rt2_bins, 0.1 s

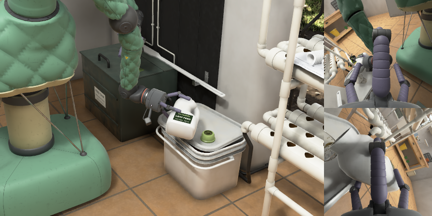R 513 -296 343, 54 -83 -15, 1 -17 98, 94. L 424 -11 528, -60 -78 -17, -80 60 3, 102. Camera -378 -1503 1187, 48 73 -49, 84 -54 2

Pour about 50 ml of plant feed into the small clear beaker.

0 128 128 128 128 128 128 43 128 128 128 128 128 128 0
